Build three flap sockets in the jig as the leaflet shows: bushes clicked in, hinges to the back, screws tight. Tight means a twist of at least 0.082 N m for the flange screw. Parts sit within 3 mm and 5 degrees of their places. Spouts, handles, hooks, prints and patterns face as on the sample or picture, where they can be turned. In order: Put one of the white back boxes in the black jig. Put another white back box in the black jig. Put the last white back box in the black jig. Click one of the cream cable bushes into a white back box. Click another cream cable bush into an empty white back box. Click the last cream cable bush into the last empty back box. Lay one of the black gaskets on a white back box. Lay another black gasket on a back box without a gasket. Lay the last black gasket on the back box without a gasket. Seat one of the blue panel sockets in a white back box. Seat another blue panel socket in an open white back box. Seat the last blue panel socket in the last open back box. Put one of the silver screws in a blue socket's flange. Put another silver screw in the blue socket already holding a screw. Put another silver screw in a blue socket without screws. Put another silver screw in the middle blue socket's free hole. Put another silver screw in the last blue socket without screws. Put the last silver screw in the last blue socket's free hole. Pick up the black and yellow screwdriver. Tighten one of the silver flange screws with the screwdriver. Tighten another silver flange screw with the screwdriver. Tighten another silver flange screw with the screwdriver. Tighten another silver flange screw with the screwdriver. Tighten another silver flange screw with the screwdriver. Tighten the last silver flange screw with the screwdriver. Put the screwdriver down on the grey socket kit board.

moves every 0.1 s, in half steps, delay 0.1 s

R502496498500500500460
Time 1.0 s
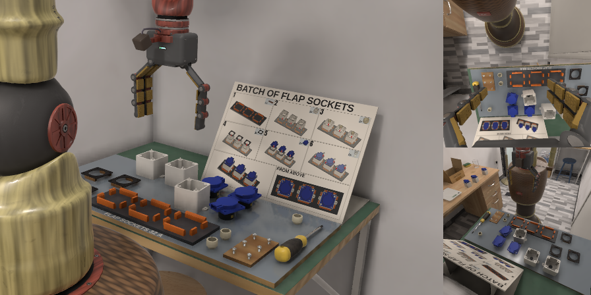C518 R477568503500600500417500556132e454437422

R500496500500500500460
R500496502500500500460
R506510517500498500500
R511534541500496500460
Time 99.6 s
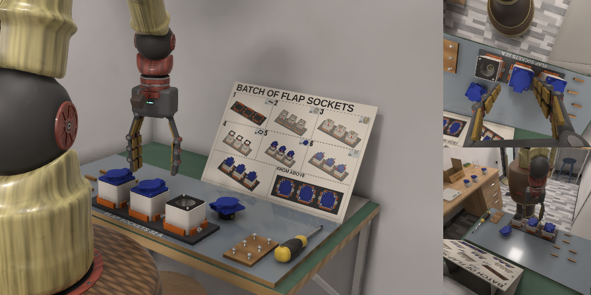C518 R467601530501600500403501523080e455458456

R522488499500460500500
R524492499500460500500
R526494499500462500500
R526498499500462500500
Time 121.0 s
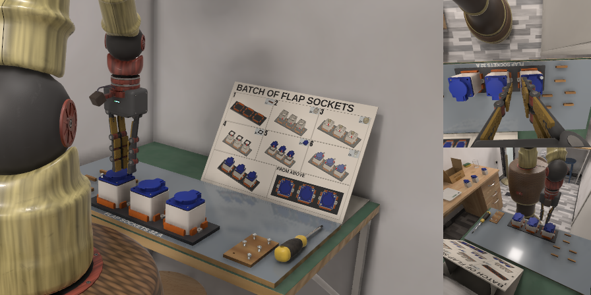C518 R452603534500600500417500556022e447460461

R597496445
R596496443
R596496443
R596496443
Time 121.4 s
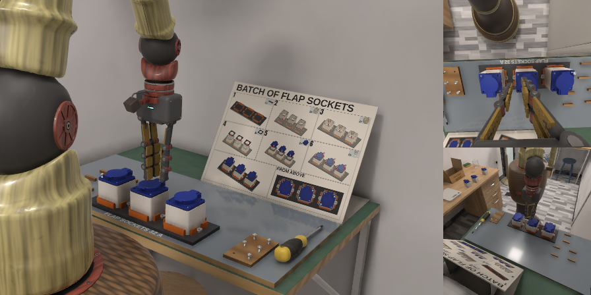C518 R471603523500600500417500556022e456456454

R597496445
R597496445
R597496445
R595496445
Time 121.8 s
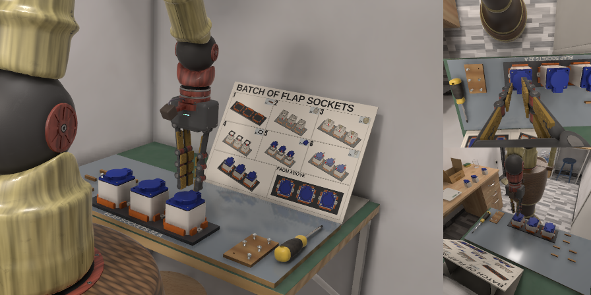C518 R491603512499600500417499556022e466454449

R587498449
R578502455
R566510464
R555518468
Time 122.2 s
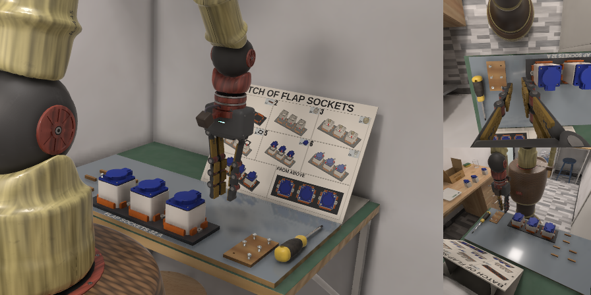C518 R508603503499600500417500556022e474454444

R545530472
R538540476
R527550482
R518554488
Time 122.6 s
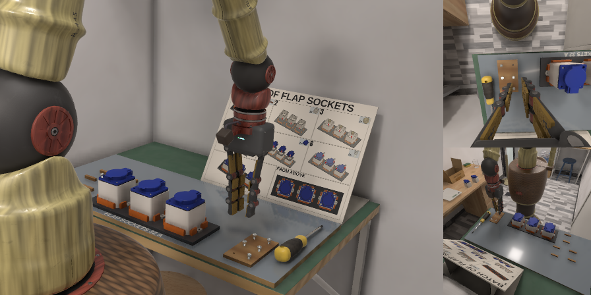C518 R517610498500600500417500556022e481458445

R509548492
R503534495
R502514498
hold
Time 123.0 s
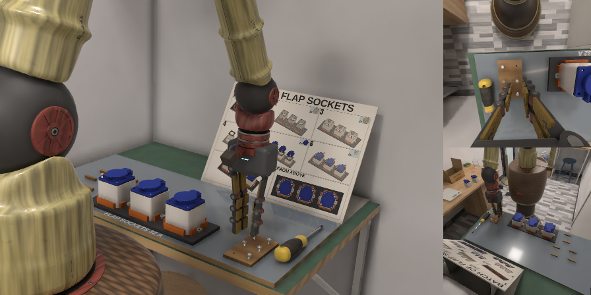C518 R519620497500600499417500556022e485464449

hold
hold
hold
R500508498
R499516496
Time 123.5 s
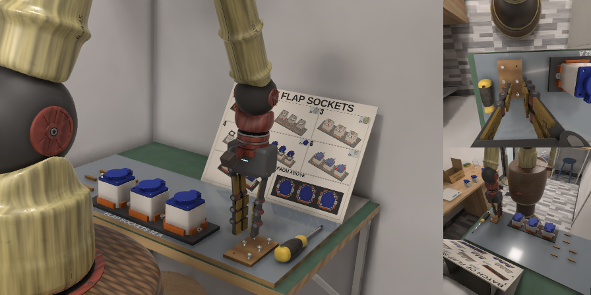C518 R519620497500600500417500556022e485464449

R499520496
R502514498502500500485
R502510498
hold
